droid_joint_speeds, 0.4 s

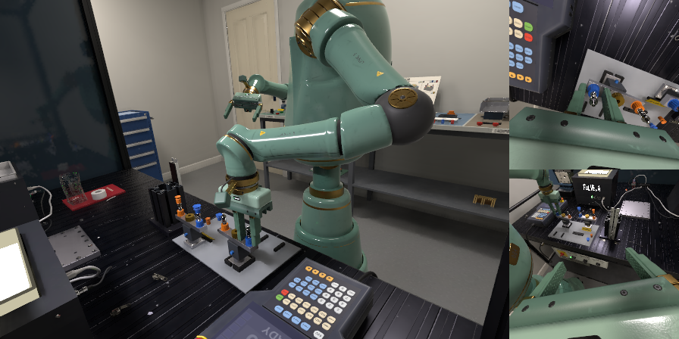R joints 9 55 -25 138 -118 60 -52, 321 -109 295, 23 82 -53, 97 -19 13, 110. L joints -36 50 16 121 80 -101 -75, 220 439 106, 0 0 -100, 86 -50 0, 30. Torso joints 454. Base. Camera 109 954 450, 15 -93 -33, -99 -13 -8

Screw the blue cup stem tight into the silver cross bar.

[0.00, 0.00, 0.00, 0.00, 0.00, 0.00, 0.00, 0.00, 0.09, -0.20, 0.06, 0.00, 0.00, -0.23, 2.20, 0.73, -0.001, 0.000, 0.000, 0.000]
